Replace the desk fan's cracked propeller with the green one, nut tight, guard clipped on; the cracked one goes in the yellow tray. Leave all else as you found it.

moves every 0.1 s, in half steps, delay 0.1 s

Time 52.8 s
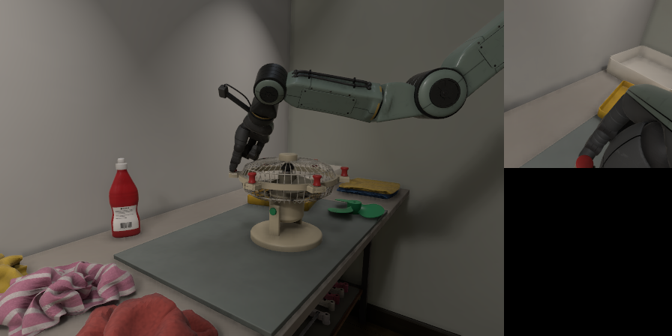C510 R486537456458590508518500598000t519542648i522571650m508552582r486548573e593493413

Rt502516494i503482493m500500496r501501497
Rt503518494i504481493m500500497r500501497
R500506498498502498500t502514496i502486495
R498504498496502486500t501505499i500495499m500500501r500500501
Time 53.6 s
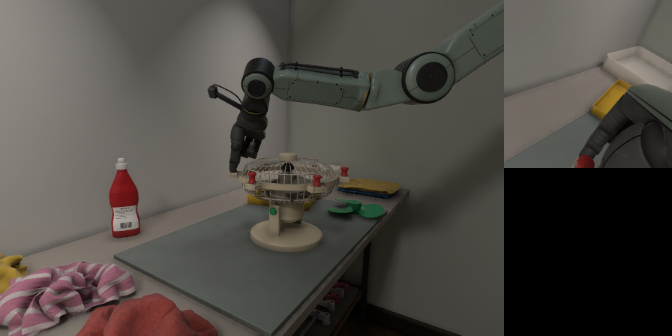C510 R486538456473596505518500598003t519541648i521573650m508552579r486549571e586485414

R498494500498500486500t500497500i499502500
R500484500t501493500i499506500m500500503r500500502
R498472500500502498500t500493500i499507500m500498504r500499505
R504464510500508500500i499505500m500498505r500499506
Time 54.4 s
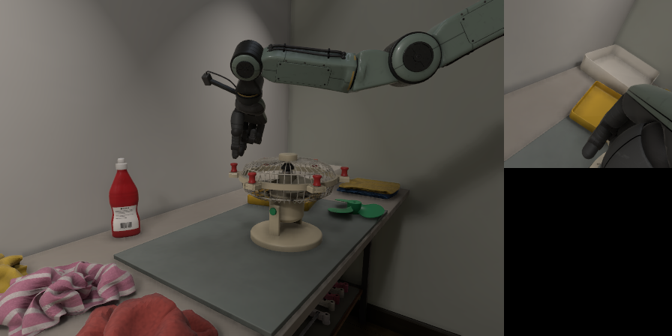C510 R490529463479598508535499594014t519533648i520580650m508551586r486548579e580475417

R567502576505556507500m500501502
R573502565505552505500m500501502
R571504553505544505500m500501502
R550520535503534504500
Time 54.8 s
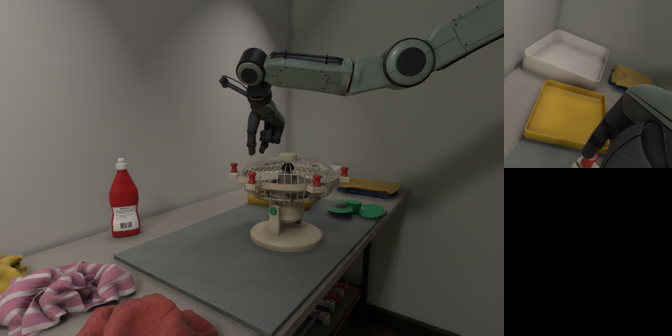C510 R504529479479596519568500574014t519533649i520580650m508551588r486548579e582476424

R527534518502522502500
R511538506502510500500
R504534501
R500518500
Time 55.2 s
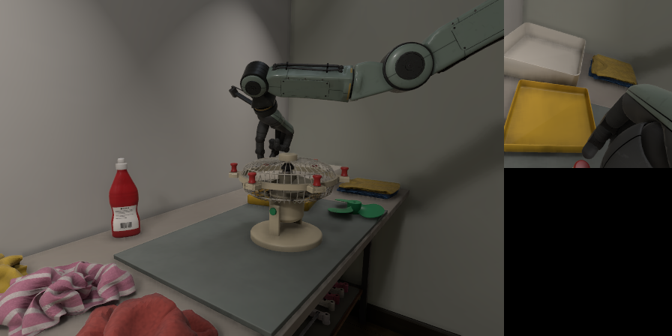C510 R510536483481595524577500563014t519533649i520580650m508552589r486548579e583478427

hold
hold
hold
R500502500498500498500t500502500i500499500
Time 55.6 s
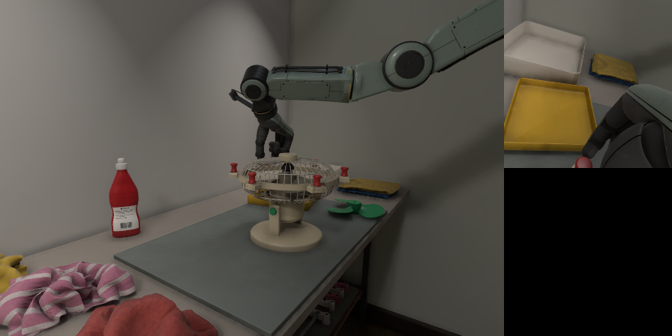C510 R510537483481595524577500563014t519533649i520580650m508552589r486548579e583477427

R500504500t500506500i500496500
R500502500500500500500
R500500500502500502500t500505500i500495500
R500500500505500503500t500505500i500495500
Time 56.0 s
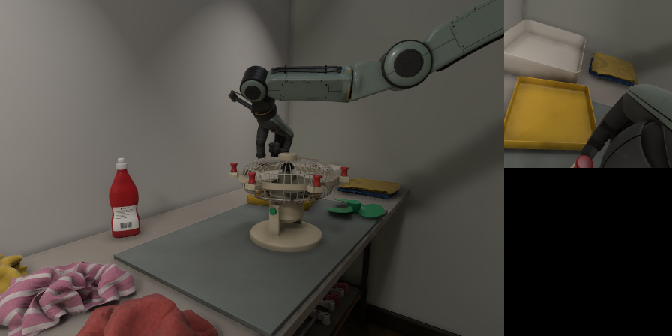C510 R510538483481595523577500563007t519538649i521577650m508552589r486548579e583476427

R502500500505500505500t500505500i501495500
R502500498505500503500t500501500i501495500
R502500500505500503500t500502499i500499500
R502500500505500503500t501510497i501492498m500500499r500500499
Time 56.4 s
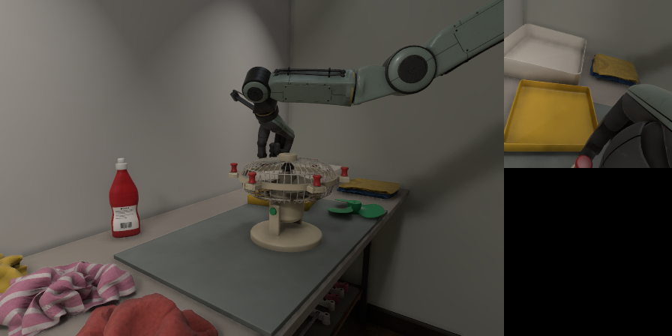C510 R510538483478594526577500563003t519540649i521573651m508552589r486548579e584480426

R502500498505500503500t502518494i503485494m500500496r500500497
R500500498505500503500t502524492i503480492r500500496
R500500500505500503500t502522492m500500496
R502498500505500505500i503481493m500500496r500500497
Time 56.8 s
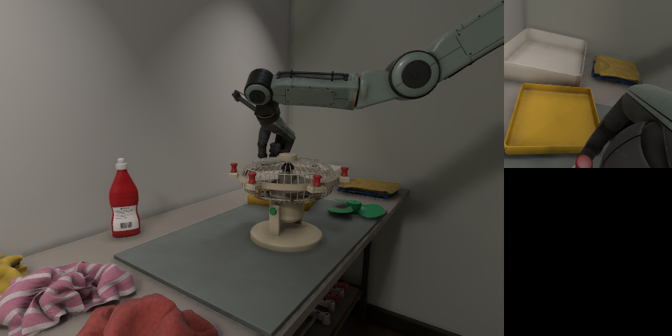C510 R510538483476593529577500563000t519543648i521571650m508552586r486548576e586482425

R502500500507500505500m500500496r500500497
R504500497516500512500m500500496r500501497
R506502497521500519500m500500496r500501497
R504502497514500514500t503520493m500500496r500501497
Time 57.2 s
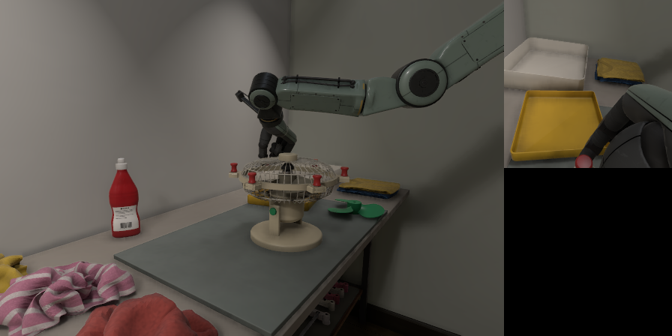C510 R510538483470588537577500563000t519543648i521571650m508552581r486549572e589487423

hold
R500506500m500501497r500501497
hold
Rt503515495i502486495
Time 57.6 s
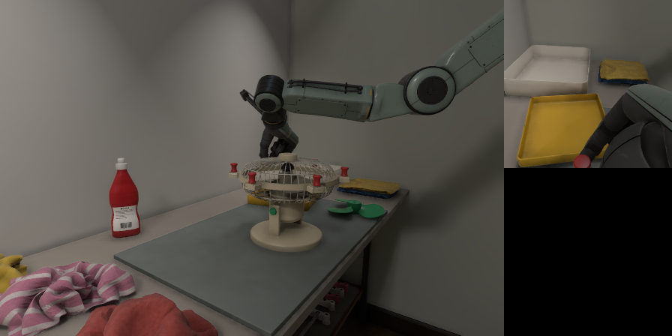C510 R510537483466585541577500564000t518543648i521570650m508553577r486550569e592491421

R498502500491502491500t501505499i501495499m500499501r500500501
R496498503479502481500t500499500i500501500r500499502
R495496505479500481500
R497496505482500487500
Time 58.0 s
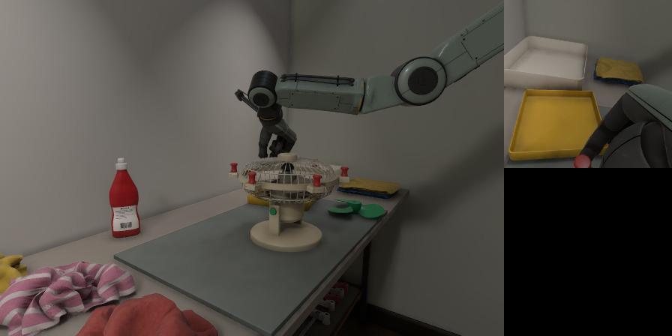C510 R510538483474591532577500563002t518541649i521572650m509552577r486550570e588486423

R498496502486500490500t501500500i500501500
R498494502489500492500t500498500i499503500
R500486502t501492500i499507500m500500502r500500502
R500474502498498498500t501491500i499507500m500500506r501499505
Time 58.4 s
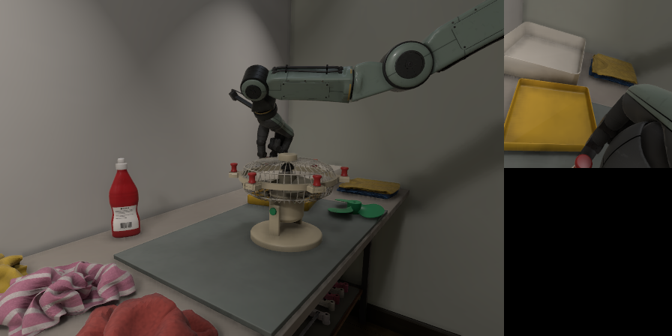C510 R510537483481595523577500563004t518540649i521574650m509552577r486549571e583477427

R500460502497486496500t501494500i499504500m500500504r501499507
R500448502497472492500i500501500m499500508r500499506
R503450495496460488500r500500504
R502458489494450489500m500500506
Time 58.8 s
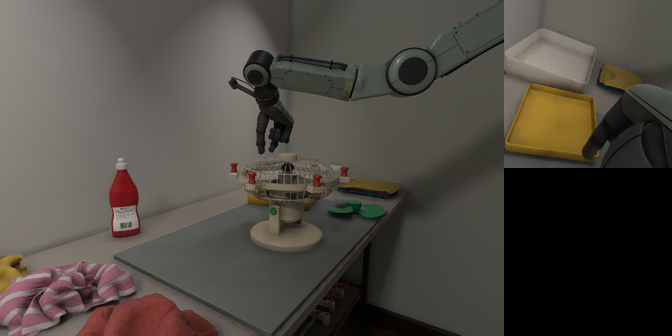C510 R510527483482597518567499574014t519533648i520580650m508552585r486548578e585480427

R505472481494446487500
R510480474496446486500
R511490466494446487500
R512494464494446487500
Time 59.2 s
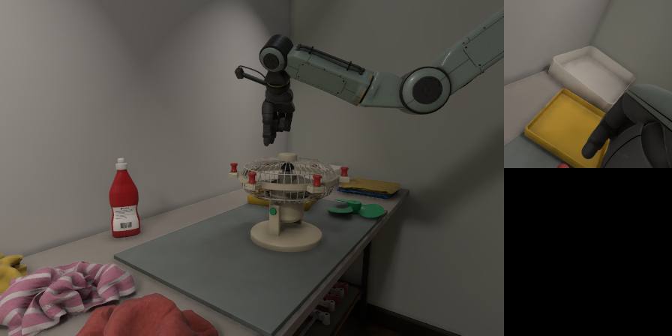C510 R512521478486599507532497595014t519532649i521580650m508552589r487548579e593490425

R512496464494452489500
R511498466496462490500
R507500479497478494500
hold
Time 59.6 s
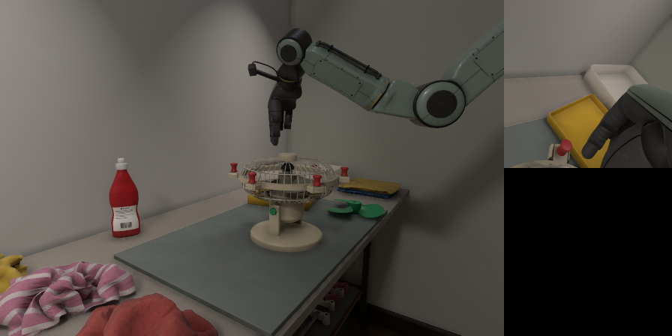C510 R514521470493600501499499600014t519532649i521580650m508552589r487548579e599498422

hold
hold
Rt500499501i500502501m499500502
Rt500489502i500513502m499501512
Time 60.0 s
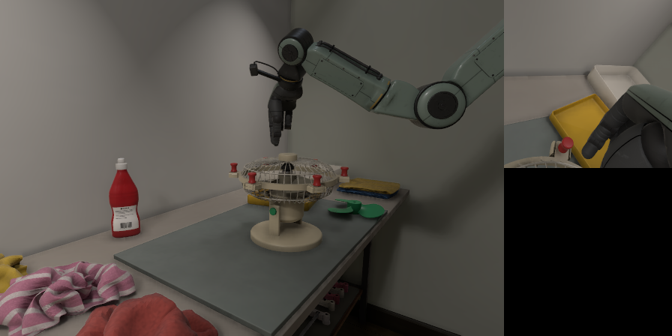C510 R515521470493600500498500600014t519532649i521580650m508552589r487548579e600498422

Rt500474502i503528502m498518541
Rt500463499i507536499m498544554
Rt501466497i505528498m500568544
Ri507518497m502550519
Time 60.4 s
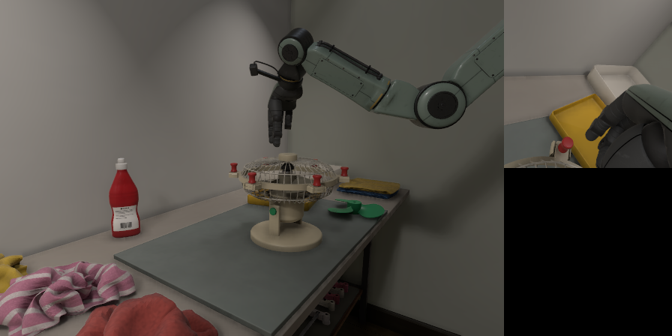C510 R515521470493600500499500600076t519502650i525614652m506580640r487548579e600498422

Rm502532503
hold
hold
hold
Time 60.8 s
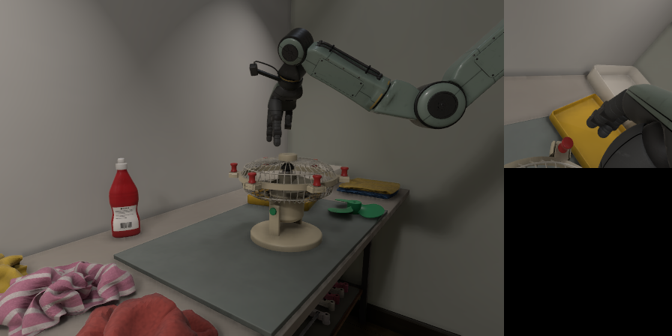C510 R515521470493600500499500600115t520487648i530625649m508625650r487548579e600498422

R506500485502486500500t500503501i500494501m500496500
R511500470502470498500t500506501i500490501m500492500
R512502464502462498500t499509501i500489500m500489500
R511500468502460498500t499510500i500490500m500489500
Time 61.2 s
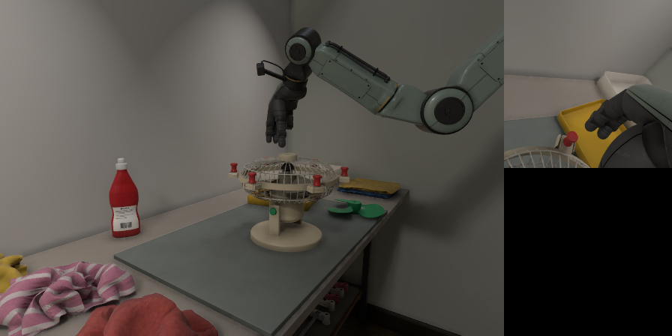C510 R516521466495600500484499599107t520492649i530617650m508619650r487548579e603501421

R511502470502460498500t500510500i500490500m500489500
R510502472502458498500t500511500i500490500m500489500
R510502474502458498500t500511500i500490500m500489500
R510500474502460498500t500510500i501496500m500495500
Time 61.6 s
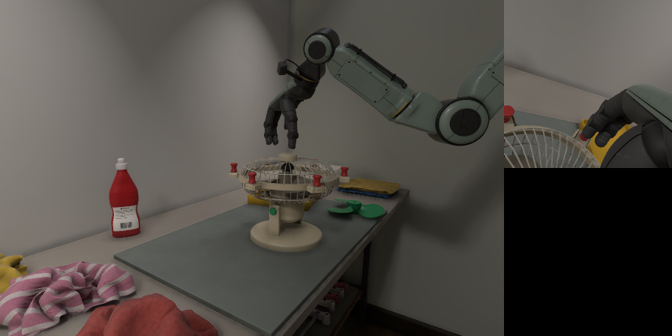C510 R518521459496600500453498588080t520505649i530604650m508605650r487548579e610507419

R509502470502460498500t500503500i501496500m500495500
R509502468500460498500t500503500i500498500
R511502468500462498500
R511500470502468498500t500512499i499494500m500495499r500500498
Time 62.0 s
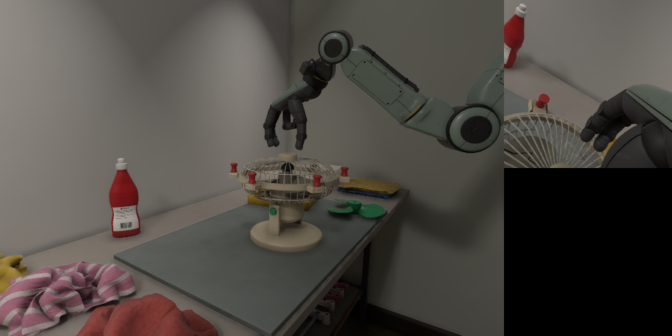C510 R521521452498600501429498570068t520512649i531599650m508599650r487548579e616511418

R509500478500480498500t500501500i500499500m501500500r500500501
Ri500501500r500500501
hold
Rm500501500
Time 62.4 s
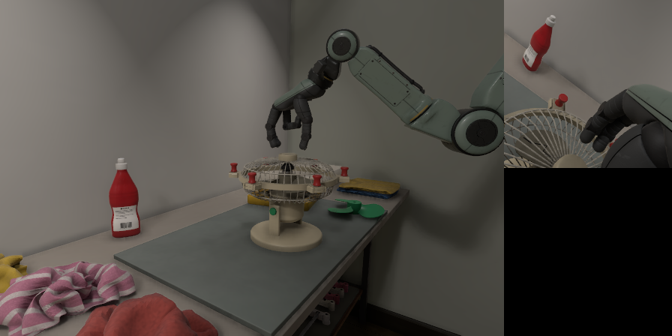C510 R522521449499600501420499561064t519515649i530598650m509598650r487548580e619512418

R500504502t500502500i500498500m500498500
R500518502t500505500i500495500m500495500
R500532500
R500532500t500505500i500495500m500495500
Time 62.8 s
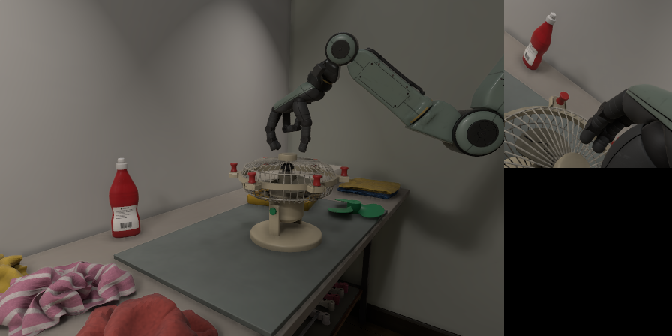C510 R522524449499600501421499561059t519517649i530595650m509595650r487548580e620513418

R500526500t500504500i500495500m500495500
R500514500t500504500i500495500m500495500
Rt500504500i500495500m500495500
Rt500504500i500495500m500495500
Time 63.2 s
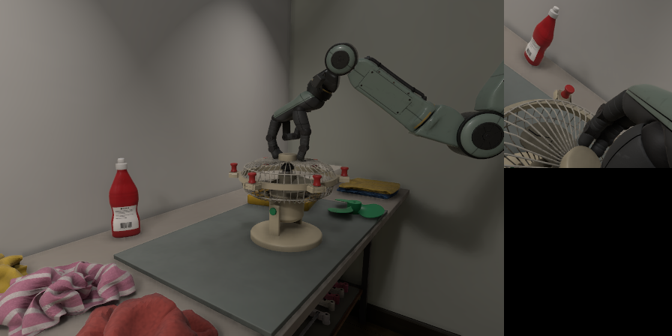C510 R522528449499600500421499561049t520521649i530589650m509589650r487548580e622514417

Rt500504500i500495500m500495500
Rt500505500i500499500m499500500
Rt500505500i500501500m500501500
Rt500501500i500498500m500498500
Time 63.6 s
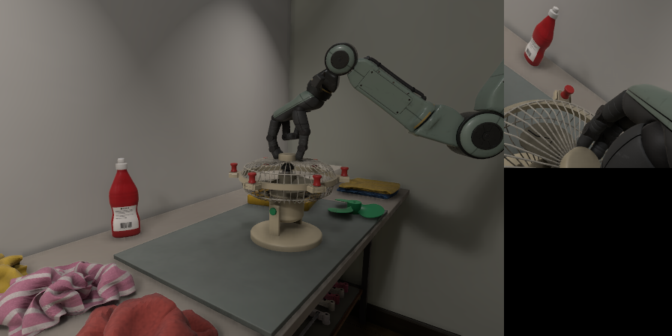C510 R522528449499600500421499561043t520524649i531587650m508587650r487548580e622514417

R500502500t501511498i499491498m500492498r500500498
Rt502523494i499484496m499486495r500500496
Rt503532490i498482495m499483494
Rr500500496
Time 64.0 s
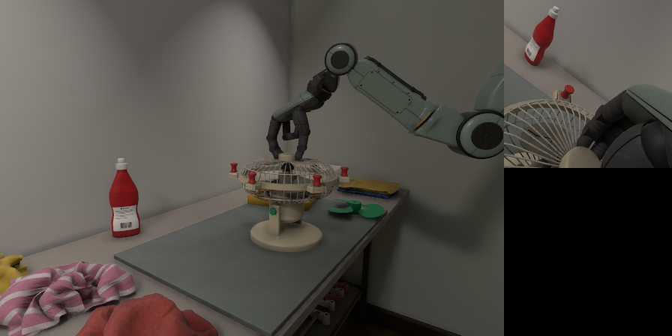C510 R522528449499600500421499561039t520527649i531585650m508585649r487549577e622514417

Ri498482496r500500497
R500500500r500500497
R502498500501500504500r500501497
R504496501499500506500
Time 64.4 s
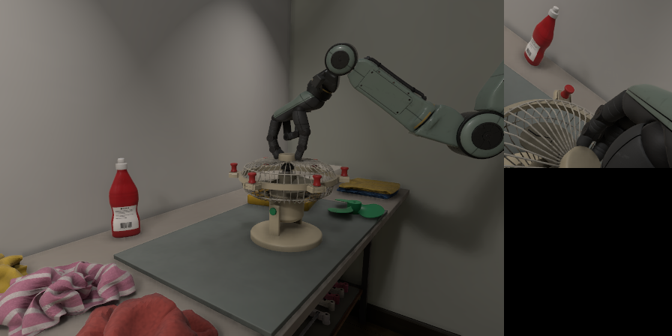C510 R522528449499600500421499561038t520527648i531585650m507584649r487549573e622514417

R504492501499500506500t502531491r500501497
R504490501499500506500
R504490501499500506500r500501497
R505490503497500507500
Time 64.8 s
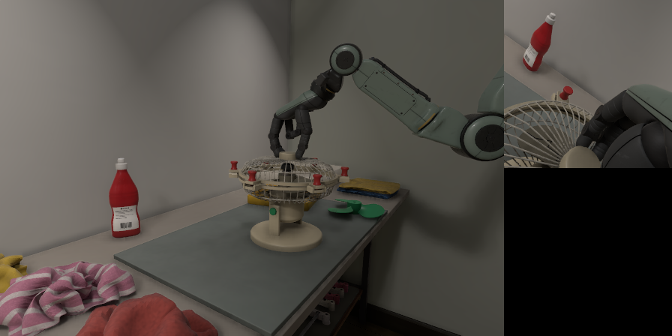C510 R523527449494600499421496561038t520527648i532585650m507584649r487550570e624515417

R505492503
R504492501499500504500i497482495r500501499
R502494500500500502500
R500496498
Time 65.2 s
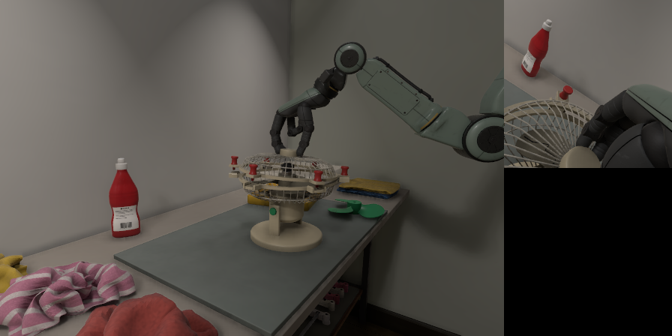C510 R523525450491600498421494561038t520527648i531585650m507584649r487551568e626516418

R498494498501500496500
R496496499501500494500
hold
hold
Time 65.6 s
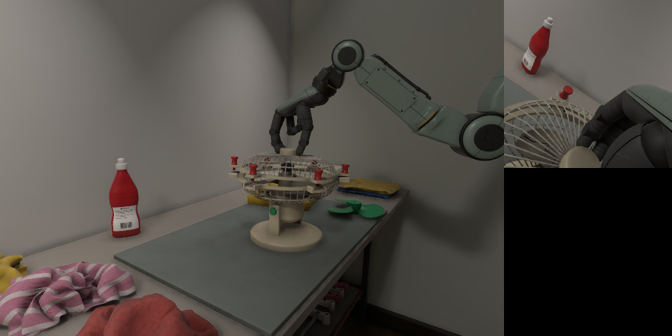C510 R523525449494600499421496561038t520527648i531585650m507584649r487551567e624515418

hold
hold
hold
R500498500
R500490500
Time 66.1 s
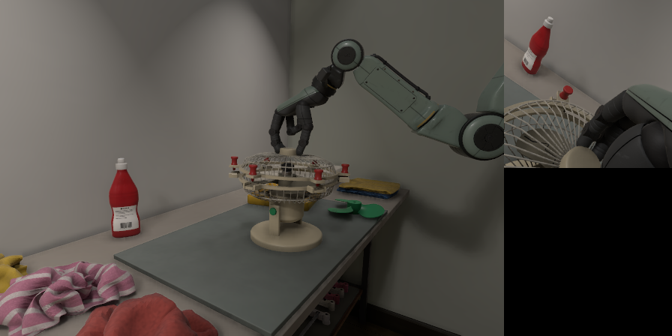C510 R523525449494600499421496561038t520527648i531585650m507584649r487551567e624515418

R500476500
R495464497
R485456494
R464462488502500498500
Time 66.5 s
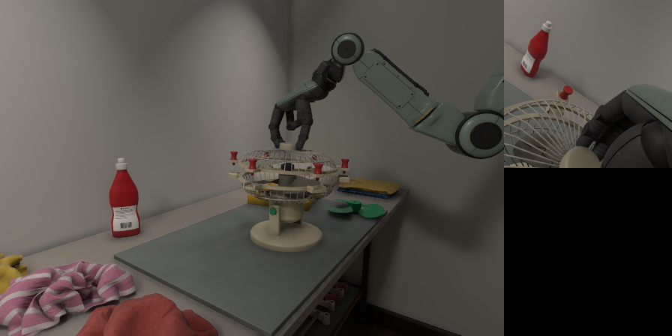C510 R522520449493600499421496561038t520527648i531585650m507584649r487551567e621514418

R438478480
R419492472
R408498468500500498500
R404498467502500498500
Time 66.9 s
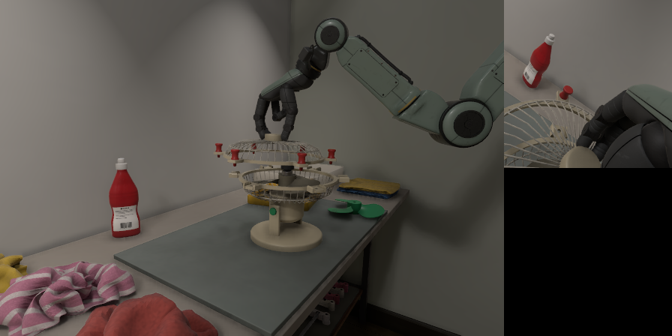C510 R510515445495600499421496561038t520527648i531585650m507584649r487551567e610507418

R402496467
R404498467502500500500
R408498468
R414498469500500500500
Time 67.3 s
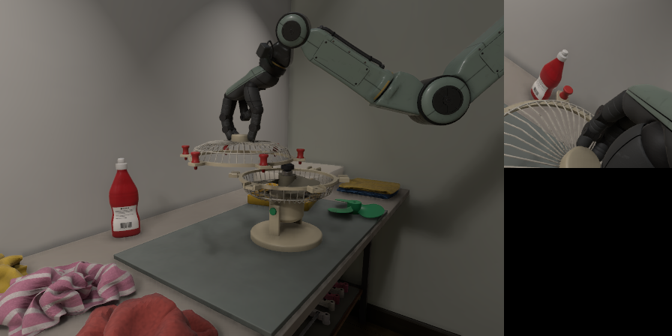C510 R489515438498600500421498561038t520527648i531585650m507584649r487551567e594494415

R423498472
R429498477
R440498479502498502500
R451498484
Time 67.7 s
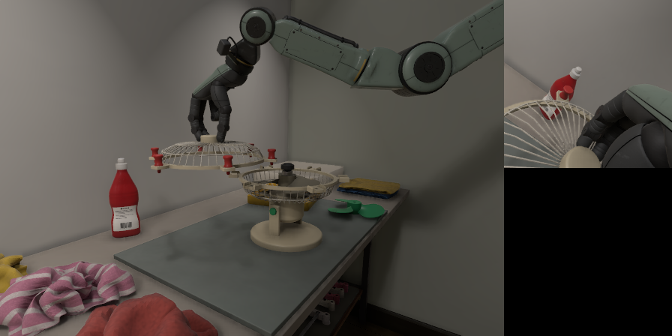C510 R471515432499600500421499561038t520527648i531585650m507584649r487551567e582479412

R470498491500500502500
R489498498
hold
hold
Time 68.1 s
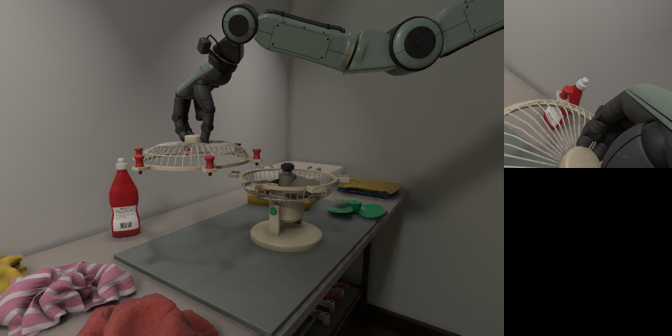C510 R464515429499600501420499561038t520527648i531585650m507584649r487551567e577470411

R500500500
hold
B506500500
B518500500
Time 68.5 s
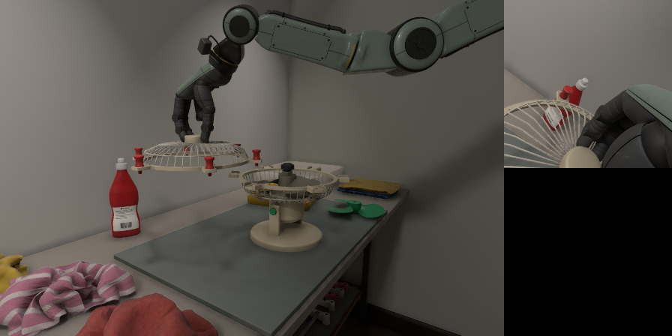C510 R464515430499600501420498561038t520527648i531585650m507584649r487551567e577470411

B530500500
Rt501531491i497481495m501486496 B534500500
B529500500
B516500500
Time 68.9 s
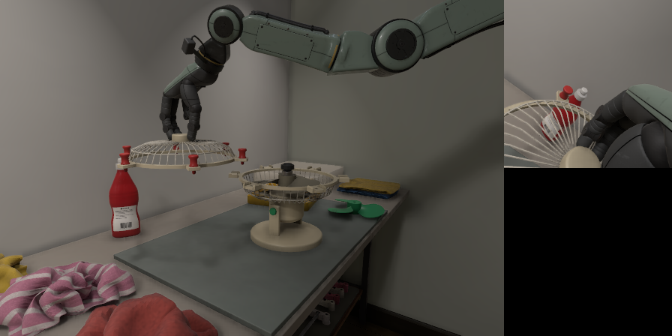C510 R454515433499600501420498561038t519527648i531585650m508584649r487551567e567470414

hold
hold
hold
hold
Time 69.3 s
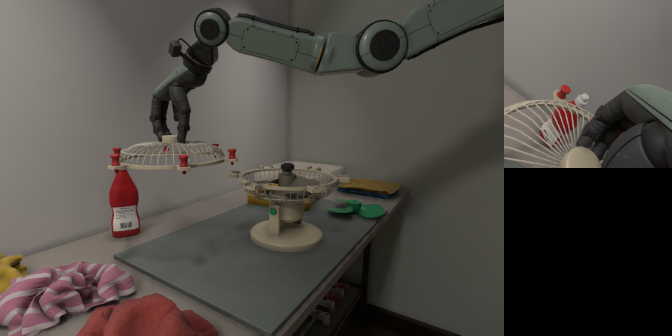C510 R450515434499600501420498561038t518527648i531585650m508585650r487551567e562470415

hold
hold
Rt504531491
hold
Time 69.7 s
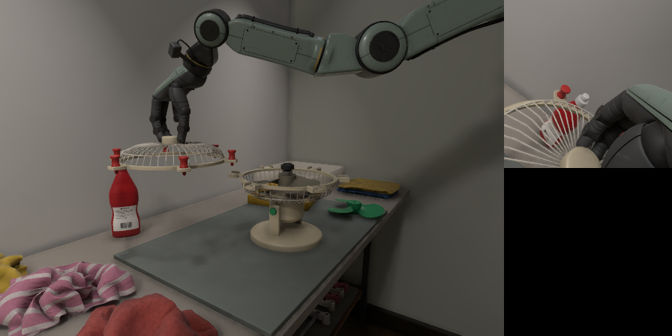C510 R449516434499600501420499561038t518527648i531585650m508585650r487551567e563470415

hold
hold
hold
R500514498
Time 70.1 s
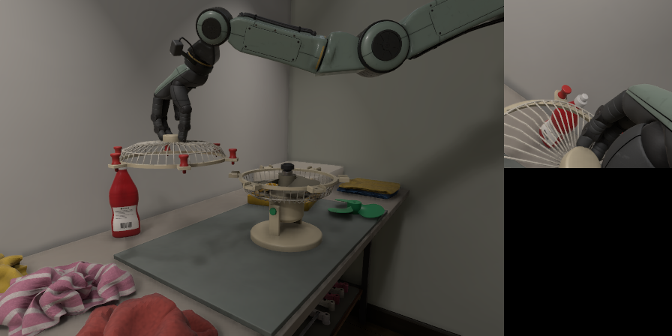C510 R450515434499600501420498561038t519527648i531585650m508585650r487551567e563470415

R502532498
R500552498
R498562500
R500556500
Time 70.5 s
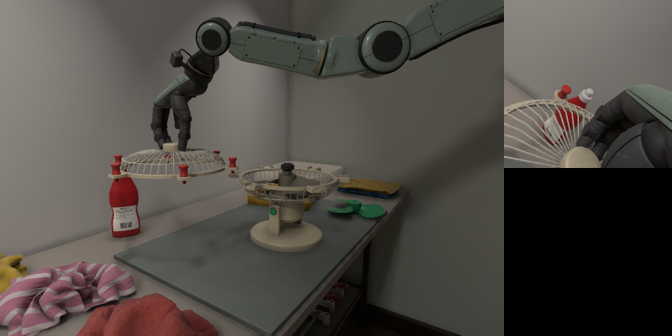C510 R450522434499600501420499561038t519527648i531585650m508585650r487551567e563471415

R502540502500500500500
R502520500
hold
hold
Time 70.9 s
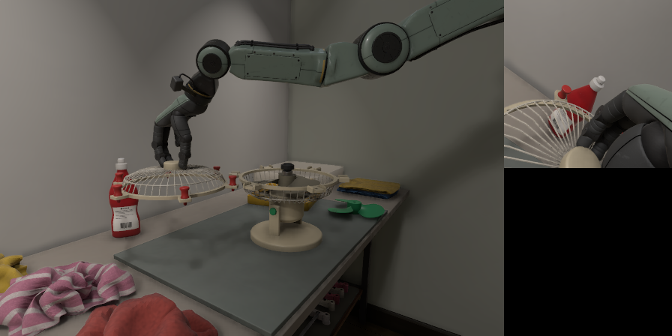C510 R450532434499600501420499560038t519527648i531585650m508585650r487551567e563471415

hold
hold
R500506500e500506500
R500518500e500518500
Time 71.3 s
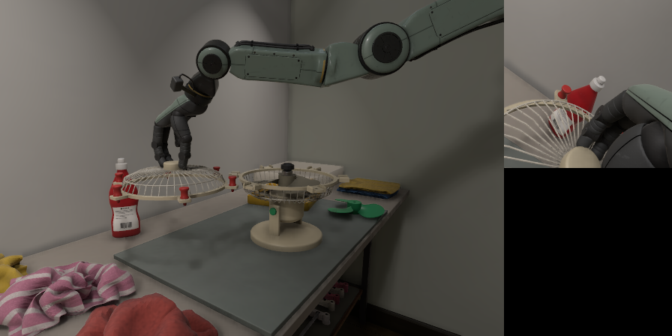C510 R450532434499600501420499560038t519527648i531585650m508585650r487551567e563471415

R500530500e500534500
R500542500e500542500
R500552500e500542500
R500548500t505531491e500540500
